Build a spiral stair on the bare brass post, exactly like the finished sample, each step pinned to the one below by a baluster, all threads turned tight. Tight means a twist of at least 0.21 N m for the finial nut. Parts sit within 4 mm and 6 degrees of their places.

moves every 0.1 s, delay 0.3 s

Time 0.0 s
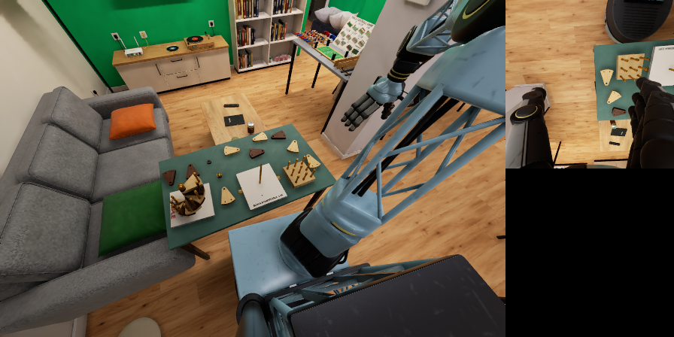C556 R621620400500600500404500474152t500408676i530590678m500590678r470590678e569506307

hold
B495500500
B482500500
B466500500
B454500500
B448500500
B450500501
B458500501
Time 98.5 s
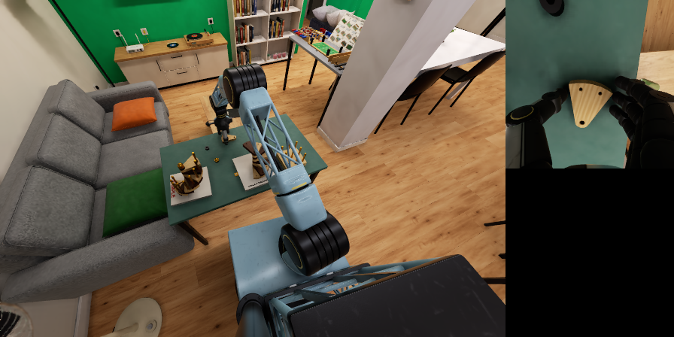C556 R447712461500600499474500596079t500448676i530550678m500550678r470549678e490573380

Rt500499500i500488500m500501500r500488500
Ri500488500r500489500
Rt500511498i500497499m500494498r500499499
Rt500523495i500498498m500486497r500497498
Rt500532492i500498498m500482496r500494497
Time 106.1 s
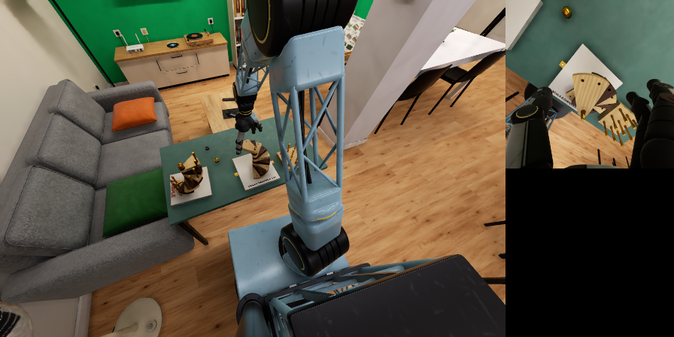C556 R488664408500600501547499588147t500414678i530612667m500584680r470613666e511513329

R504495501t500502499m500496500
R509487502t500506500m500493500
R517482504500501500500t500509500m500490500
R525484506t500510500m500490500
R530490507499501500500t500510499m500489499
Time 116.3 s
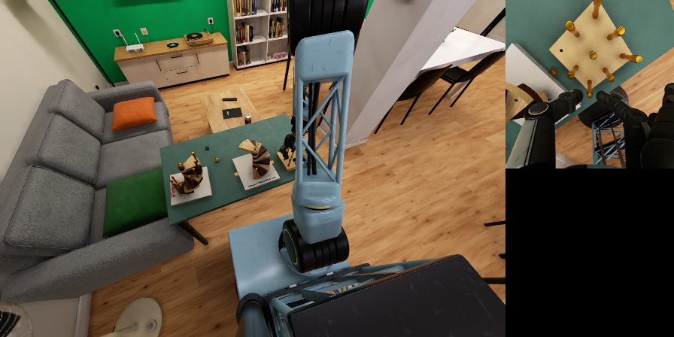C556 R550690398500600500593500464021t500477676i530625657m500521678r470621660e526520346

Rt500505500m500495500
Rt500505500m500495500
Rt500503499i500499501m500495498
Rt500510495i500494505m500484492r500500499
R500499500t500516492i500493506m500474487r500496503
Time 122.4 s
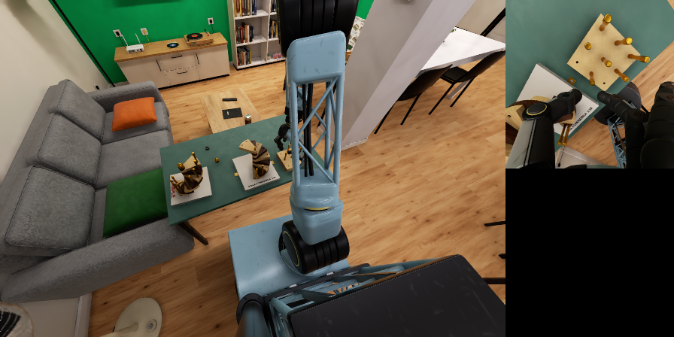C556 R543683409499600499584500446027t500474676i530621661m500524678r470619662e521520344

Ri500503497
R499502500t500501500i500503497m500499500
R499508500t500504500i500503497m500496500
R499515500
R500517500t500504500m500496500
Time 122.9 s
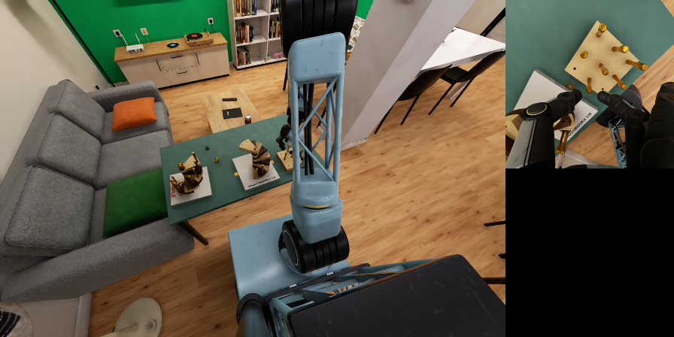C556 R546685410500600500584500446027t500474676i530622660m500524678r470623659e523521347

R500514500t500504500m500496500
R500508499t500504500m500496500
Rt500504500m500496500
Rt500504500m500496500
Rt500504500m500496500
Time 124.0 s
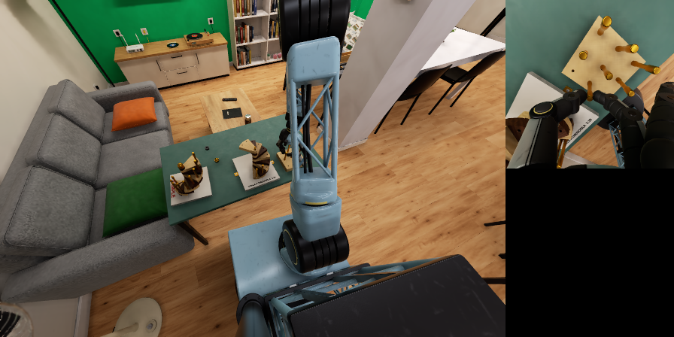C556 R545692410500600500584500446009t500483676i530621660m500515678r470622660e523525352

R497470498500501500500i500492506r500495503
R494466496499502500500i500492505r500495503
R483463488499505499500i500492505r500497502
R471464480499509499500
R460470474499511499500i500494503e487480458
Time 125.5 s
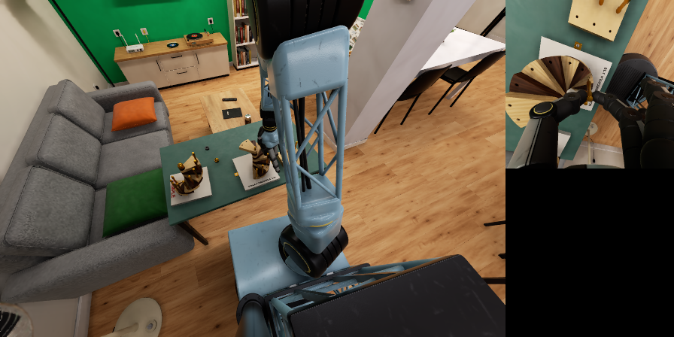C556 R516671389502600497563496422006t500484675i530596676m500513677r470606672e509510321

R501513500
R501515500
R500513500
R500513499
R500513500
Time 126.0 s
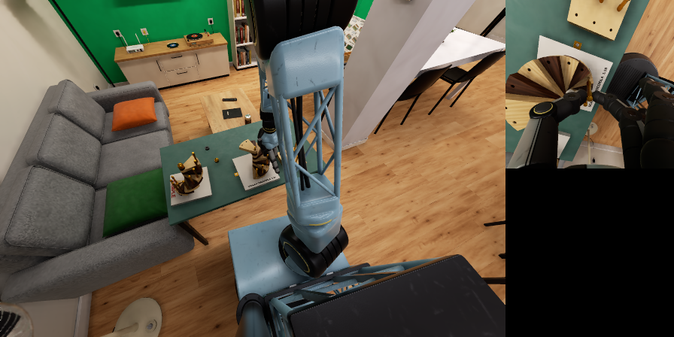C556 R516673389502600497563496422006t500484675i530595676m500513677r470606672e509511323

R500513500
R500512500
R500507500
hold
hold
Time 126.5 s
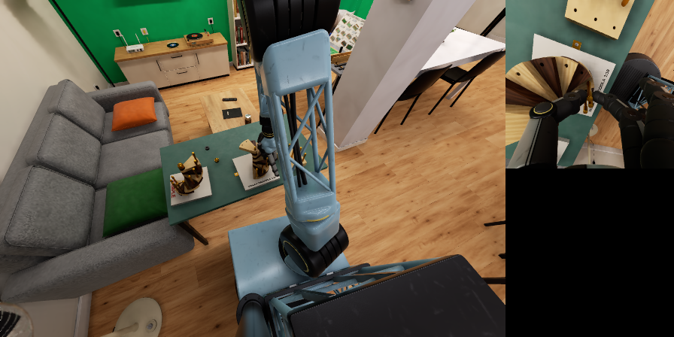C556 R516680389502600497563496423006t500484675i530595676m500513677r470606672e507514329

R500500500500501500500
hold
hold
R501500500500499500500t500512495m500480491r500502499
Rt500504498m500493497r500501500
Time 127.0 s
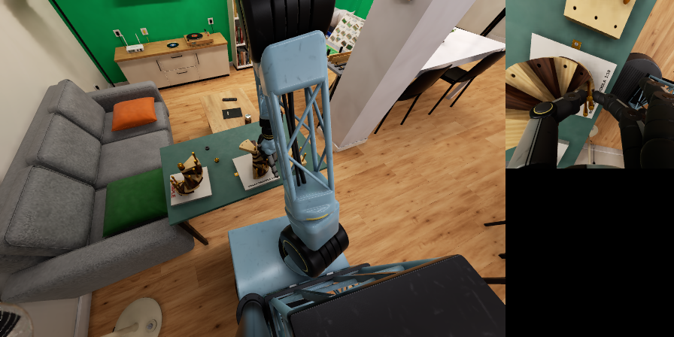C556 R516682389502600497563496422006t500484675i530595676m500513677r470606672e506515330

R500500500t500499500m500501500
R499499500
R500490500t500499500r500499500
R502482501t500499500m500500499
R510479505501499500500t500497500m500502500
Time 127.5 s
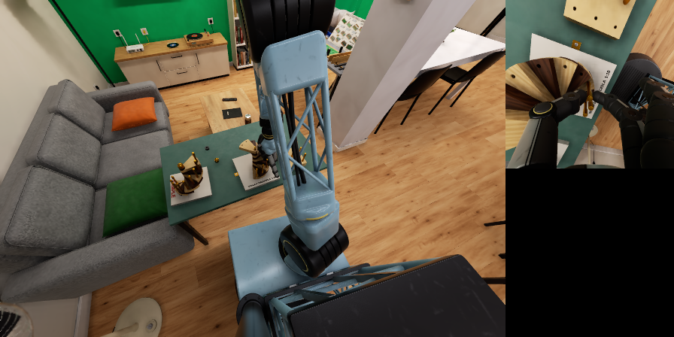C556 R516682389502600497563496422008t500483675i530595676m500514677r470607671e506515331

R519484511500496500500t500492500i500510495m500508500r500508495
R533494521500493501500i500517491r500512493
R544503528500491501500i500517491r500519487
R551510530501490501500i500516489r500512492
R551513530501489501500t500499501i500514489
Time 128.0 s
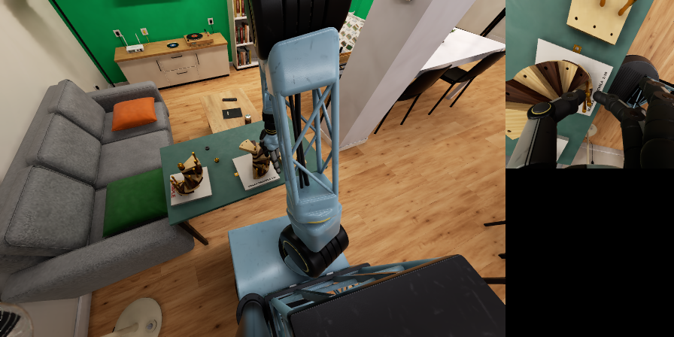C556 R520675391502600497565497424014t500480675i530596676m500517677r470601675e510512326

R550516530501489501500i500511491r500506495
R549518530501489500500i500508494m500501500r500508493
R541516525502491500500i500504497
R531511517502494500500r500505496
R517506509501497500500
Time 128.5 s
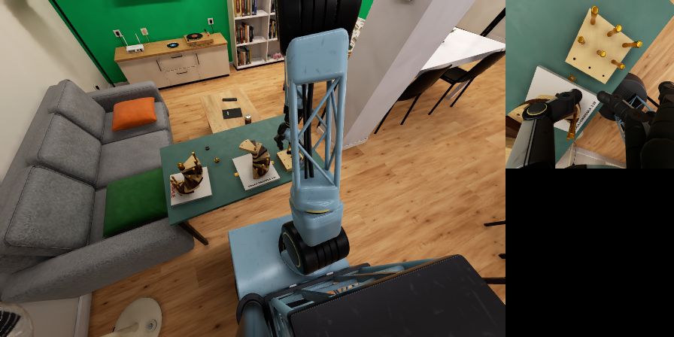C556 R544679407500600498578499437026t500474676i530620660m500523678r470617663e521518342

Ri500501499
hold
hold
R500508500t500502500i500502498
R499516500t500505500m500496501
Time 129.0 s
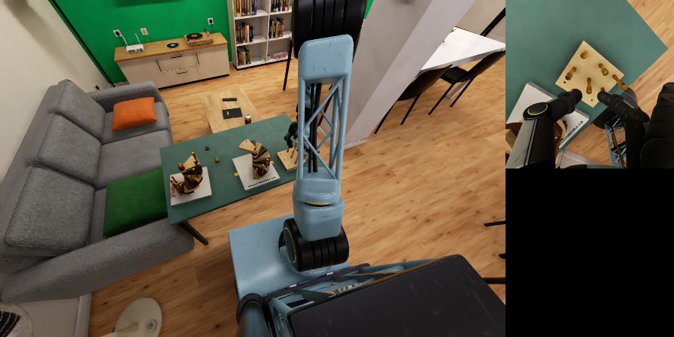C556 R557685415500600499584500446027t500474676i530623659m500524678r470625657e529524351

R499518499t500506500
R500513499501500500500t500506499m500496500
R500507499t500506500m500494500
Rt500505500m500494500
Rt500505500
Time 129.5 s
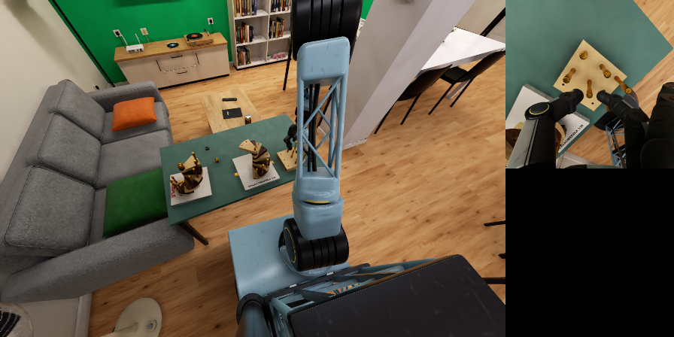C556 R557690415500600499584499445021t500477676i530623659m500522678r470625657e529526355

Rt500505500m500494500
Rt500501500m500497499
Rt500507497i500500499m500487495r500498502
Rt500514493i500497503m500477488r500494505
R500498500t500519491i500493506m500471485r500492507
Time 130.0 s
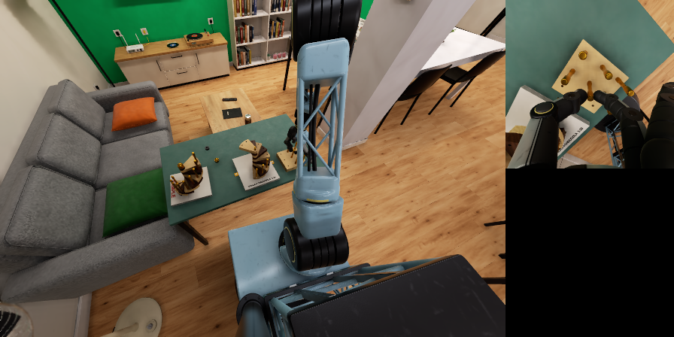C556 R557692415500600500584500445009t500484676i530622659m500516679r470625657e530527356

R500489500i500492506r500492507
R499479500i500492506m500472486r500492506
R496472498i500493505r500492506
R489470496i500494504r500493505
R476470490i500495503r500492505
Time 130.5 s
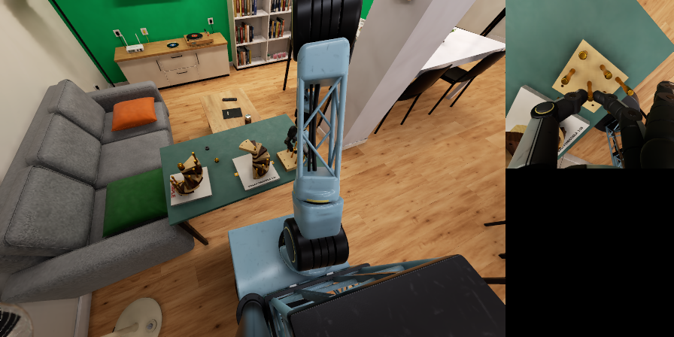C556 R557690414500600500584500445006t500485675i530616664m500514678r470618663e530526354

R461471483499500499500
R451475478i500496502
R446480477498500499500i500495503r500495503
R446484477498500499500
R448486478i500495503r500495502
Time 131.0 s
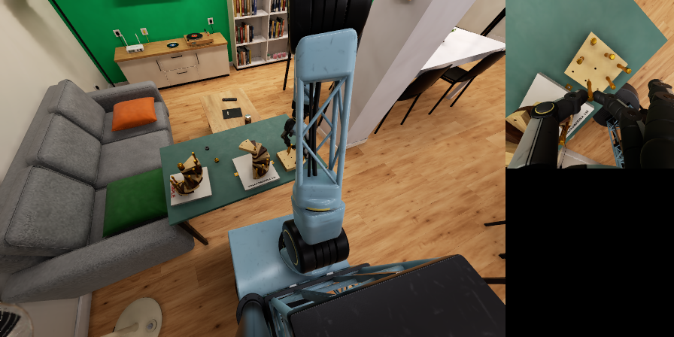C556 R548675410500600500584500445006t500485675i530607671m500514678r470606671e524517341

R459490481499500499500
R472494487
R485497494i500499500r500496502
R495499498
hold
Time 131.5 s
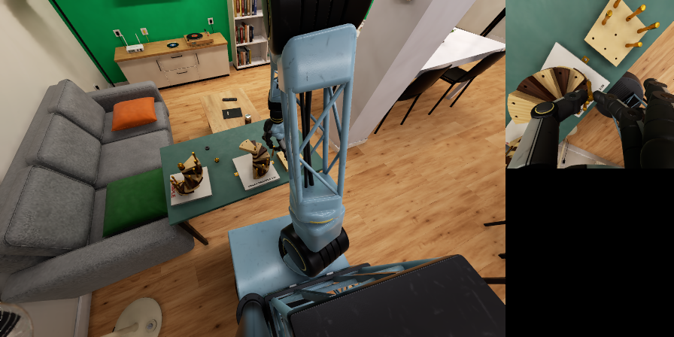C556 R522667399503600499583497445006t500485675i530601674m500514678r470600674e514511325

Ri500498501r500497501
R500501500
R499506500499499499500
R498513500
R498515500
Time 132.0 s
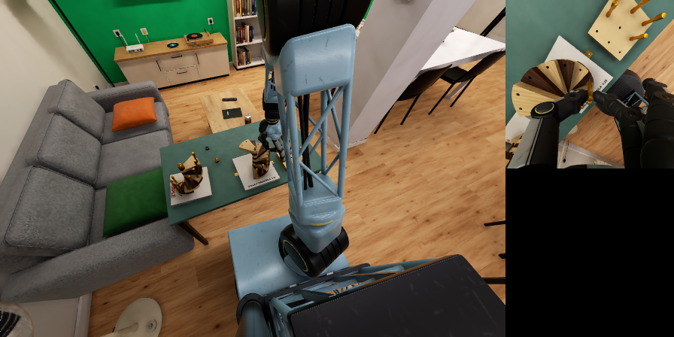C556 R518666397503600498583497445006t500485675i530599675m500514678r470596676e512510323

R500513500
R501512500
R500513501
R500514501
R501512500
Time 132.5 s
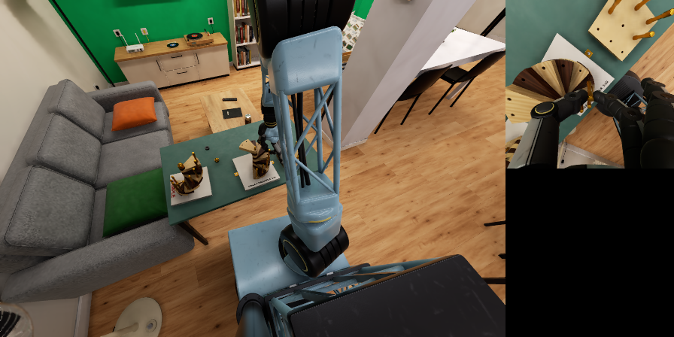C556 R518672397504600497584495446006t500485675i530597676m500514678r470594676e510513327

R500507500
R500502500
hold
hold
Rt500509496m500485494
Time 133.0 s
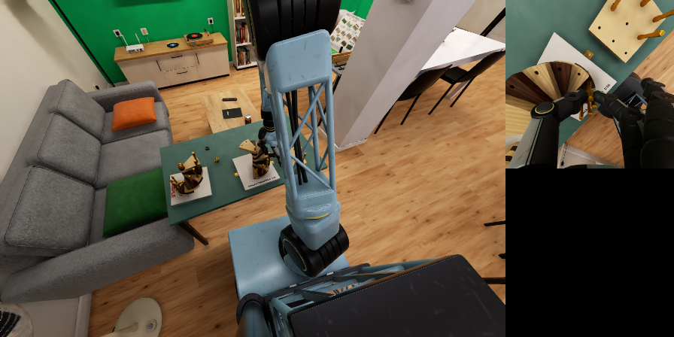C556 R518678397504600497584495446006t500485675i530597676m500514678r470594676e508515332

Rt500499500m500499500
Rm500501500
R500499500
R500491500t500499500m500500499
R501482501m500500499
R507478506500498500500t500495500i500502499m500504500r500502499
R515483512500495500500t500490500i500514492m500509500r500515492
R529495523500490501500t500491500i500517490m500508500r500517491
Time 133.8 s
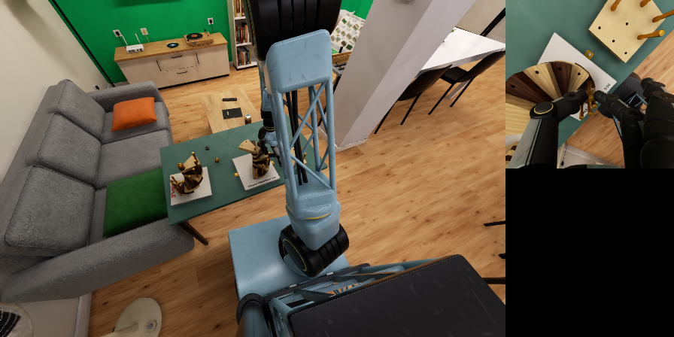C556 R518677397504600497584495446010t500483676i530597676m500517678r470594676e509515331

R539506531500487502500t500494500i500516490m500505500r500517490
R544515536500486502500i500513490m500501500r500516489
R543520536501485501500i500511491r500513490
R542523535501485501500i500509492r500511492
R541525533501486502500r500506495
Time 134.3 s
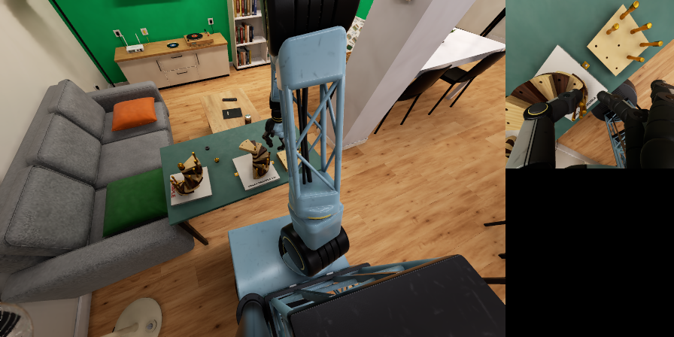C556 R528671406503600498590497457026t500475676i530612667m500524678r470610668e515514334

R535522527501489502500
R525516519502492501500r500501499
R512508510
R503503504501499500500
R500500500
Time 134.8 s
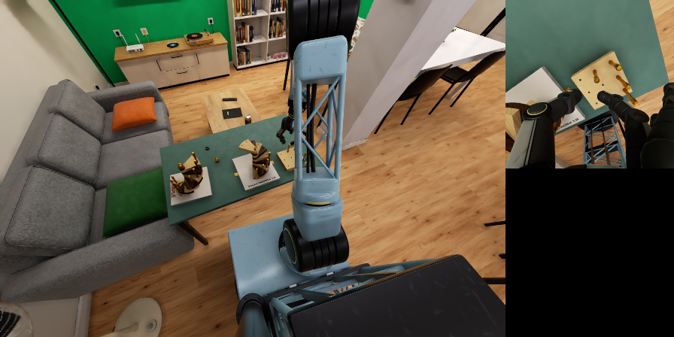C556 R549683423500600498598500481027t500474676i530624657m500524678r470624658e527525353

hold
hold
hold
R499508500t500503500m500497500
R499516500t500505500m500495500
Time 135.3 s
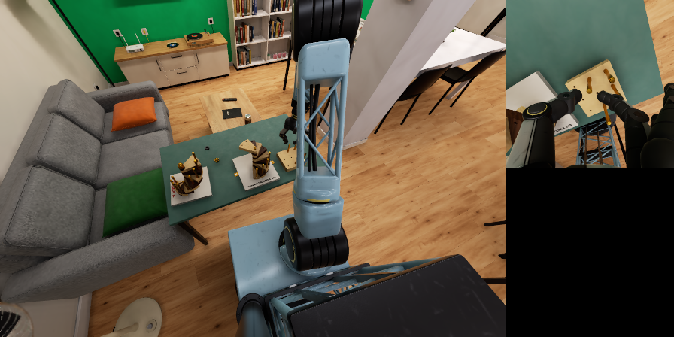C556 R552685426500600499599500484027t500474676i530624657m500524678r470624657e530527356

R500519500
R500514500t500505500m500495500
R500507499t500505500m500495500
Rm500495500
Rt500505500m500495500
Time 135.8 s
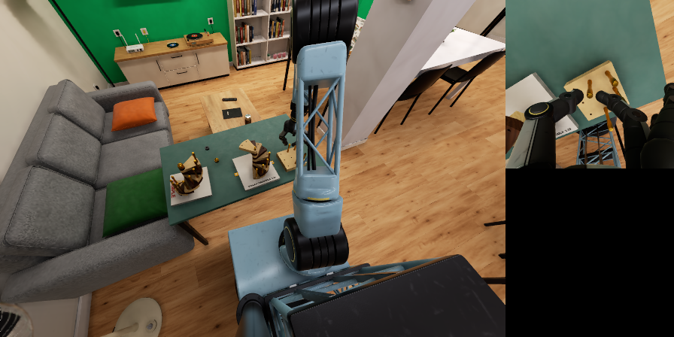C556 R552690426500600499599500484020t500477676i530624657m500520678r470624657e530530359

Rt500505500m500495500
Rt500501500m500499500
Rt500506497i500497503m500488495r500497503
Rt500513494i500495505m500478489r500493506
R500499500t500518491i500493506m500472485
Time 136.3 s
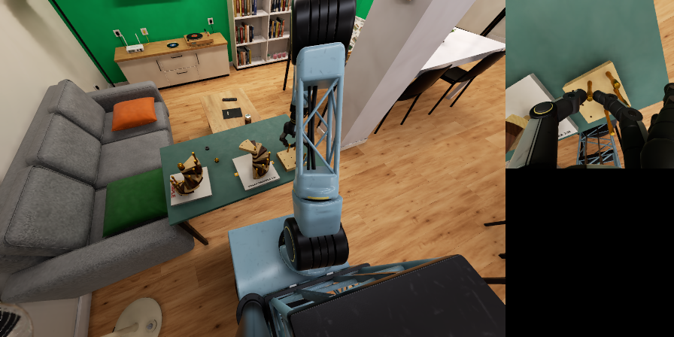C556 R552692426500600499599500484009t500483676i530624657m500515679r470624657e531531360

R500490500i500492506r500492506
R499479500t500518492i500492506m500473486r500492506
R496471498i500492506r500492506
R491468495i500492505r500492505
R478467488500500499500i500492505r500492505
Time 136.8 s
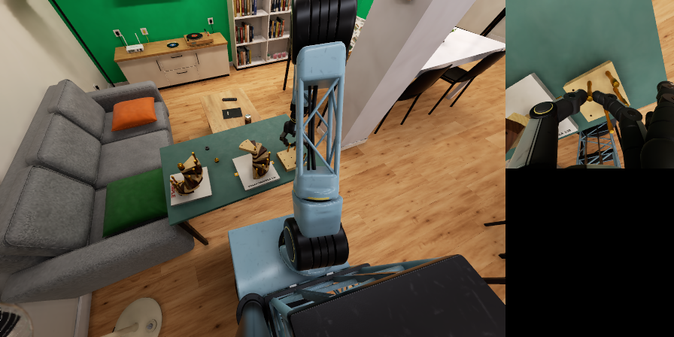C556 R552689426500600499599500484006t500484675i530616664m500513677r470616664e530530359

R464467480i500492505r500492505
R454470475499500498500i500492505r500492505e481478462
R452474474i500492505r500492504e482480463
R452478473499500499500
R452481473499499499500
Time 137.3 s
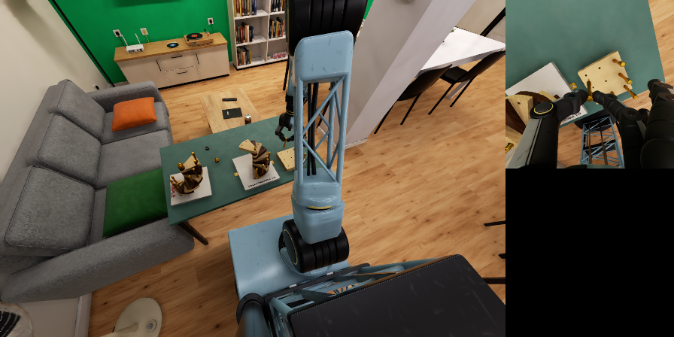C556 R541673420501600500599499484006t500484675i530605671m500513677r470605672e525520346

R461485479i500499500r500496501
R473490486499500499500
R487496493
Ri500498501
R500500500
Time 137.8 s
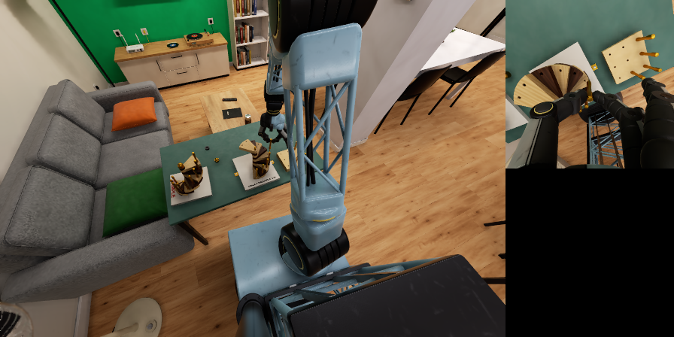C556 R519662408503600500599497485006t500485675i530598675m500513677r470596675e517511328

R501500500
R500501500
R500506500
R501512500500500501500
R501514499
